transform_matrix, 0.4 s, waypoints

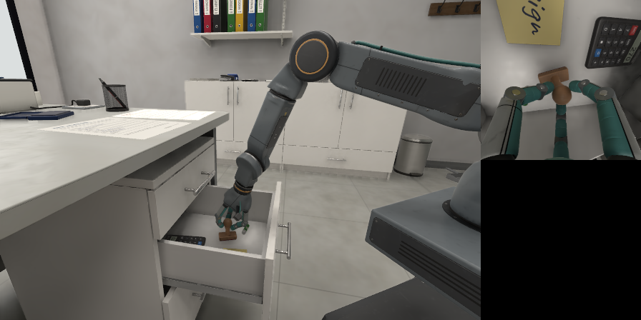R 545 371 65, 27 21 -94, 75 57 34, 30, tips 0 -21 146, 20 12 147, -21 13 147. Camera -91 606 528, 87 -38 -33, -39 -92 1
matrix: -0.604 0.750 0.270 0.545 0.797 0.567 0.210 0.371 0.004 0.342 -0.940 0.065; gripper: 0.030; thumb: 0.000 -0.021 0.146; index: 0.020 0.012 0.147; middle: -0.021 0.013 0.147

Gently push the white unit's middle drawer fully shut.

matrix: -0.605 0.749 0.270 0.545 0.797 0.567 0.210 0.371 0.004 0.342 -0.940 0.064; gripper: 0.051; thumb: 0.000 -0.033 0.147; index: 0.029 0.017 0.147; middle: -0.029 0.017 0.147
